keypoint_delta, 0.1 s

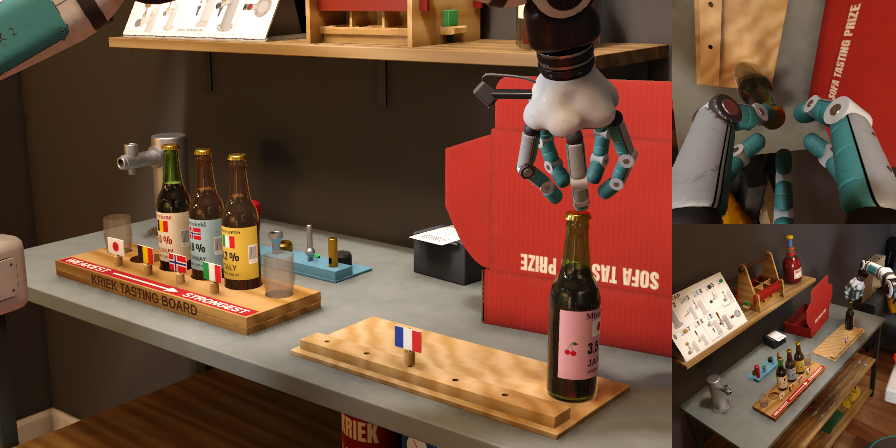R 276 240 1128, 20 93 32, 97 -24 9, 42, tips 0 -29 146, 28 -9 147, 17 24 147, -17 23 147, -27 -9 147. Camera 510, -1 24 97, 100 2 0

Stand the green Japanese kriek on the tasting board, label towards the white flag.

R500507499495502500503500501t500500500i500500500m500500500r500500500l500500500
